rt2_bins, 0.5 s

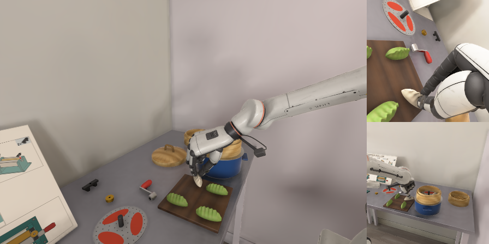R 562 113 67, 31 -11 -94, 66 74 13, 0, tips 22 55 177, 23 78 179, 9 62 97, -14 58 87, -31 57 78. Base. Camera 228 555 428, 65 -70 -29, -73 -68 0

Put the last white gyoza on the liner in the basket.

0 132 115 207 127 131 95 255 128 128 128 128 128 128 128 128 128 128 128 128 128 128 128 128 128 128
